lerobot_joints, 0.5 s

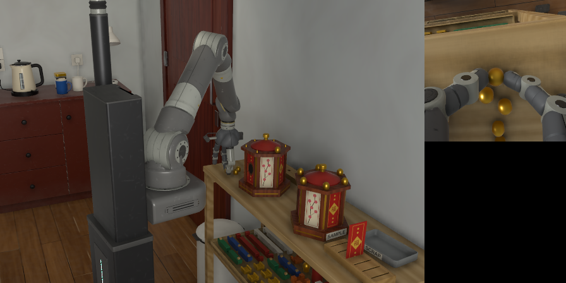R joints -29 43 12 96 -25 50 -39, 518 356 29, -1 0 -100, 30 95 0, 16, tips 0 -20 176, 30 94 176, 0 20 178, -30 94 176. Torso joints 746. Base. Camera -559 -1283 826, 49 81 -33, 85 -52 0
{"j1.pos": -28.9, "j2.pos": 42.8, "j3.pos": 11.9, "j4.pos": 95.9, "j5.pos": -24.8, "j6.pos": 49.9, "j7.pos": -39.2, "grip.pos": 11, "thumb_x.pos": 0.0, "thumb_y.pos": -19.8, "thumb_z.pos": 175.8, "index_x.pos": 30.3, "index_y.pos": 93.8, "index_z.pos": 176.3, "middle_x.pos": 0.0, "middle_y.pos": 19.5, "middle_z.pos": 177.8, "ring_x.pos": -30.3, "ring_y.pos": 93.8, "ring_z.pos": 176.3, "t1.pos": 745.9, "forward.pos": 0.0, "left.pos": 0.0, "turn_left.pos": 0.0}

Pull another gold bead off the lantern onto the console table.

{"j1.pos": -28.8, "j2.pos": 43.1, "j3.pos": 11.9, "j4.pos": 96.3, "j5.pos": -24.7, "j6.pos": 48.9, "j7.pos": -39.0, "grip.pos": 1, "thumb_x.pos": 0.0, "thumb_y.pos": -20.8, "thumb_z.pos": 175.8, "index_x.pos": 30.3, "index_y.pos": 93.9, "index_z.pos": 176.3, "middle_x.pos": 0.0, "middle_y.pos": 18.5, "middle_z.pos": 177.8, "ring_x.pos": -30.3, "ring_y.pos": 93.9, "ring_z.pos": 176.3, "t1.pos": 745.9, "forward.pos": 0.0, "left.pos": 0.0, "turn_left.pos": 0.0}
